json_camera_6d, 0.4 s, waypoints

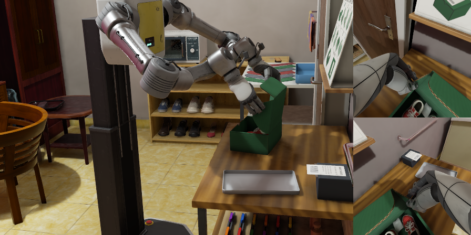R 315 -39 1658, 58 58 57, 17 60 -78, 0, tips 17 40 134, 25 56 135, 6 57 134, -11 55 131. L 420 -111 1863, 14 92 -37, -83 -10 -55, 0, tips 17 -41 134, 25 -56 136, 6 -57 134, -11 -55 131. Base. Camera 673, -5 -95 -30
{"right": {"position": [0.315, -0.039, 1.658], "rotation": [0.798, -0.551, -0.245, 0.172, 0.598, -0.782], "gripper": 0.000, "thumb": [0.017, 0.040, 0.134], "index": [0.025, 0.056, 0.135], "middle": [0.006, 0.057, 0.134], "ring": [-0.011, 0.055, 0.131]}, "left": {"position": [0.420, -0.111, 1.863], "rotation": [0.543, -0.382, -0.748, -0.829, -0.100, -0.551], "gripper": 0.000, "thumb": [0.017, -0.041, 0.134], "index": [0.025, -0.056, 0.136], "middle": [0.006, -0.057, 0.134], "ring": [-0.011, -0.055, 0.131]}, "base": [0.000, 0.000, 0.000]}

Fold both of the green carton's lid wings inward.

{"right": {"position": [0.307, -0.040, 1.681], "rotation": [0.700, -0.545, -0.461, 0.000, 0.645, -0.764], "gripper": 0.000, "thumb": [0.018, 0.054, 0.129], "index": [0.023, 0.049, 0.132], "middle": [0.006, 0.054, 0.133], "ring": [-0.011, 0.054, 0.131]}, "left": {"position": [0.398, -0.101, 1.858], "rotation": [0.640, -0.505, -0.579, -0.693, -0.054, -0.719], "gripper": 0.000, "thumb": [0.017, -0.055, 0.129], "index": [0.023, -0.048, 0.133], "middle": [0.006, -0.056, 0.133], "ring": [-0.011, -0.053, 0.131]}, "base": [0.000, 0.000, 0.000]}
